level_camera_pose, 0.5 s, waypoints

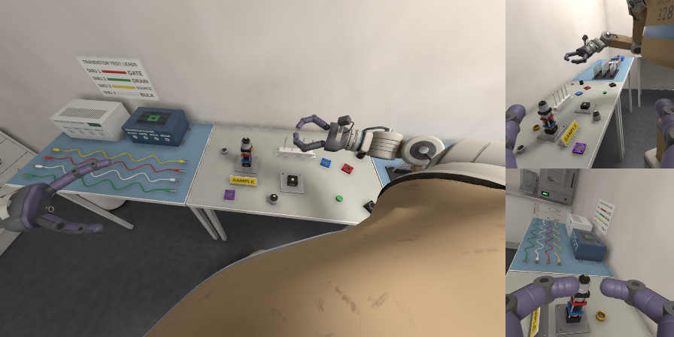R 129 355 399, -91 13 40, 36 -23 90, 18, tips 0 -17 130, 0 17 131. L -318 313 161, 96 7 29, 28 12 -95, 126, tips 0 75 146, 0 -74 147. Base. Camera 646, 0 81 58, 100 0 0
R532589350409513540536477590018t500500500i500500500 L421578290596507529528512405126t500500500i500500500 B500500500

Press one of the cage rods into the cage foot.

R547584385450517585567446551018 L420578290
